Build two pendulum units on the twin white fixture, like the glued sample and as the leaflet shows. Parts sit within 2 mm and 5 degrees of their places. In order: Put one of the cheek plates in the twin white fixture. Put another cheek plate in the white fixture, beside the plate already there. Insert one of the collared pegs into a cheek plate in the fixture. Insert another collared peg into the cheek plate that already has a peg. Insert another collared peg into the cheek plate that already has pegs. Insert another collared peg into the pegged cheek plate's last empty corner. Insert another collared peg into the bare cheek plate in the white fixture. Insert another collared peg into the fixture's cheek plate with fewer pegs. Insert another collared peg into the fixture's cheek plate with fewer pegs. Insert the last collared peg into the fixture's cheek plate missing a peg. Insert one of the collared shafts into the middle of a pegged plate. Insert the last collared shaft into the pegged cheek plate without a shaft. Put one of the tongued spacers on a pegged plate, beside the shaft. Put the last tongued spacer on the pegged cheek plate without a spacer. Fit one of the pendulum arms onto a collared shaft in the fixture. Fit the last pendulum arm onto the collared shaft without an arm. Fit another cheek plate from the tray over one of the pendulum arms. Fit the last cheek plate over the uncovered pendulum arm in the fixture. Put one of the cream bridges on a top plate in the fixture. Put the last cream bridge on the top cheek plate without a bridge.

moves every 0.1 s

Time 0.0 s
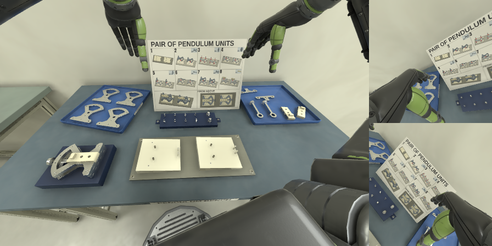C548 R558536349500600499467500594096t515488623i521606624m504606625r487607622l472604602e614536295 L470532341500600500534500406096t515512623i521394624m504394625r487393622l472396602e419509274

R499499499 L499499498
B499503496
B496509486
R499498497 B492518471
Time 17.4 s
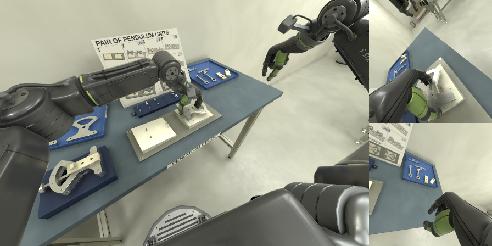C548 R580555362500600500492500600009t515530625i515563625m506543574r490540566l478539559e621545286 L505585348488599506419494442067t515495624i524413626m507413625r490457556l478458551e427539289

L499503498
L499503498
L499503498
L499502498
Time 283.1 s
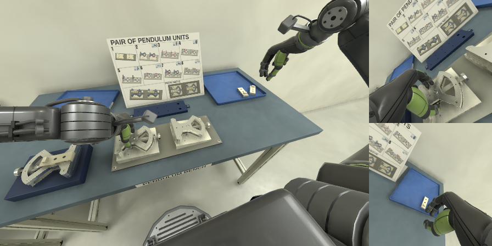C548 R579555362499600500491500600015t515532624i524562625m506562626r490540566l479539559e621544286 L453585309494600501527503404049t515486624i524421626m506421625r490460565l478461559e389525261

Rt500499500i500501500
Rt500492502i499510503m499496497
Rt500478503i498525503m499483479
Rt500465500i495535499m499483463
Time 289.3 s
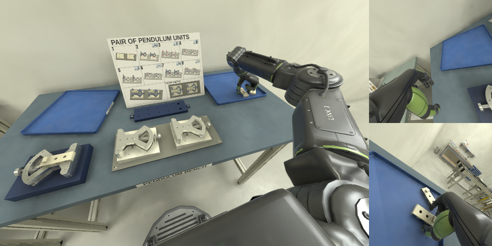C548 R583595397505600501599495516026t515519624i515575625m506544575r490540566l478539560e585543322 L355555281500600500557500418049t515486624i524421626m506421625r490460566l478461559e371545195

hold
Rt500505500i500496500
Rt500504500i500496500
Rt500504500i500496500
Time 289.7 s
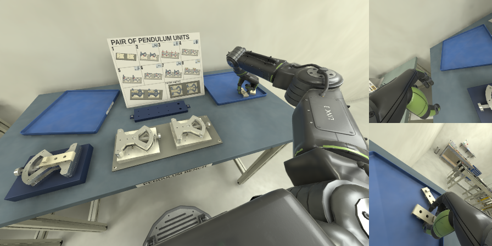C548 R583595397505600501599495516018t515525624i515571625m506544575r490540566l478539560e585543322 L355555281500600500557500418049t515486624i524421626m506421625r490460566l478461559e371545195

Rt500504500i500496500
Rt500504500i500496500
Rt500501500i500499500
Rt500505499i500495499m500500499r500500499l501500499
Rt500509498i501491498m500500497r500500497l501500497
Rt500510497
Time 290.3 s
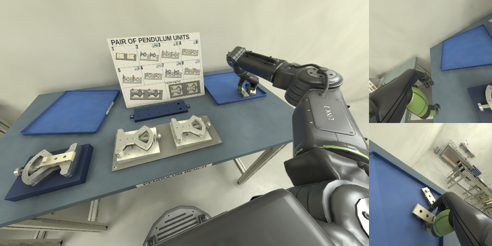C548 R583595397505600501599495516013t515528625i515568625m506544573r490540565l479539559e585543322 L355555281500600500557500418049t515486624i524421626m506421625r490460566l478461559e371545195

Rt501511497i501490497m500500497r500500497l501500497
Ri501490498m500500497r500500497l501501497
Rm500500497r500500497
Rm500500497r500500497l500500498
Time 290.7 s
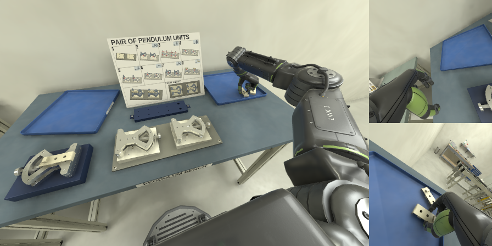C548 R583595397505600501599495516012t515529624i515568625m506544569r490540561l479540555e585543322 L355555281500600500557500418049t515486624i524421626m506421625r490460566l478461559e371545195

R500495499m500500497r500500497l500500498
R500489499
R500485499m500500497r500501498l500501498
R501485499
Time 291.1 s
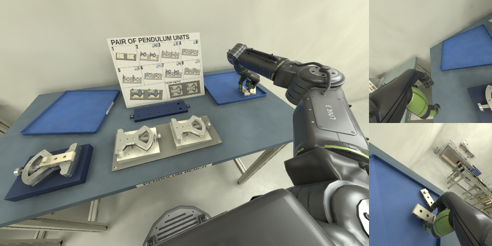C548 R583591397505600501599495516012t515529624i515568625m506544566r490540558l479540553e585542321 L355555281500600500557500418049t515486624i524421626m506421625r490460566l478461559e371545195

R501489500
Rt501509498m500501498r500501499l500501499
R500498499
hold
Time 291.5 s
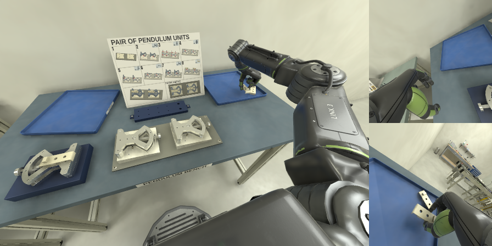C548 R583589397505600501599495516013t515528624i515568625m506545563r490541557l478541551e585541321 L355555281500600500557500418049t515486624i524421626m506421625r490460566l478461559e371545195

R501499499t501510498r499501499
R500495499
R500488499
R494482496500498500500
